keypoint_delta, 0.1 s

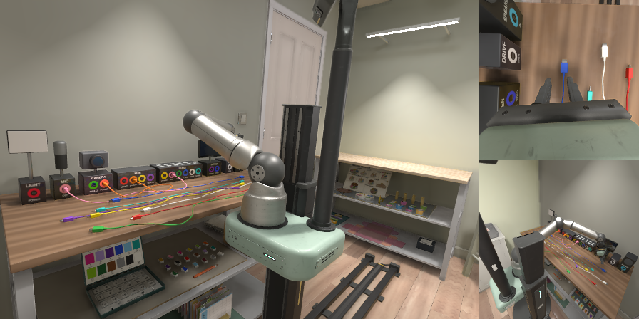R -2 284 1433, 26 91 33, 79 0 -61, 31. Base. Camera 364, 1 17 99, 100 -6 0

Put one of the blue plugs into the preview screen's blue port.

R518522517512500498504500489 B500500500
